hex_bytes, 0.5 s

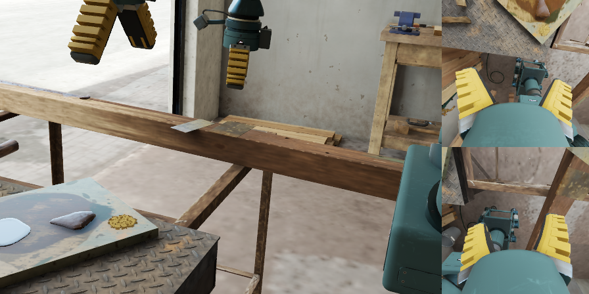R 45 233 1037, -5 100 1, 10 -1 100, 75. L -123 124 654, 0 100 0, 37 0 93, 87. Camera 1254, 2 34 94, 100 -5 0

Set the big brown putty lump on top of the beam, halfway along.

B8E3F9A0283F8745BC2B58055457FE800800800009
